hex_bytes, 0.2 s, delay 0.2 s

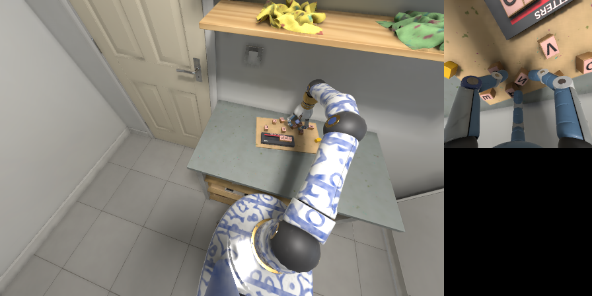R 435 674 586, 8 100 3, -40 0 92, 41, tips 0 -28 147, 25 15 146, -25 15 147. Base. Camera 723, 0 85 53, 100 0 0

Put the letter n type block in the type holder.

801800844800800800C0980082D8017D57E87FC8317DC801800800800
